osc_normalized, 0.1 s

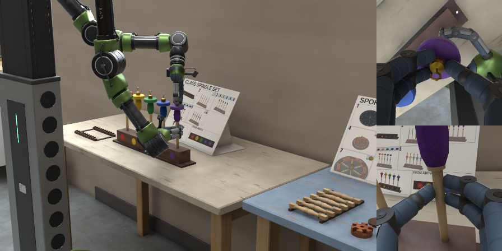R 378 -277 145, 99 14 0, 14 -99 0, 6, tips 0 -12 145, 12 12 146, -12 12 146. L 383 -278 261, 3 3 -100, -80 -60 -5, 12, tips 0 15 144, 12 -13 145, -12 -15 146. Base. Camera -1141 -1767 740, 70 66 -26, 68 -73 0

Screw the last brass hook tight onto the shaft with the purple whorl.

[0.000, 0.000, 0.000, 0.000, 0.001, -0.082, 1.00, 0.000, 0.000, 0.000, 0.000, 0.000, 0.000, 0.000, 0.000, 0.000, 0.004, -0.002, 0.000, -0.001, -0.004, 0.351, 0.81, 0.000, 0.000, 0.000, 0.000, 0.000, 0.000, 0.000, 0.000, 0.000, 0.000, 0.000, 0.000]
